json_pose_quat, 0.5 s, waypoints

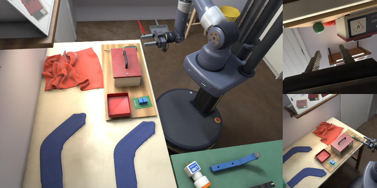R 258 -351 91, 96 -29 -2, 28 96 -6, 52. Base. Camera 857 418 843, -38 -47 -80, -83 55 8
{"arm": {"position": [0.258, -0.351, 0.091], "rotation": [0.688, 0.083, 0.711, -0.121], "gripper": 0.052}, "base": [0.000, 0.000, 0.000]}

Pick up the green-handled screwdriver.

{"arm": {"position": [0.255, -0.354, 0.083], "rotation": [0.671, 0.158, 0.713, -0.130]}}
